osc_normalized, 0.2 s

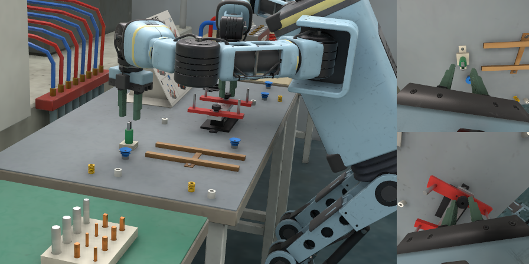R 351 -87 83, -1 1 -100, -74 -68 0, 26. L 533 290 96, 0 0 -100, -96 27 0, 36. Base. Camera -24 1723 581, 23 -92 -32, -96 -27 6

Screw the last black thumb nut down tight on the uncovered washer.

[0.000, 0.000, 0.000, -0.001, -0.003, -0.650, 0.74, 0.000, 0.000, 0.000, 0.000, 0.000, 0.000, 0.35, 0.000, 0.000, 0.000]
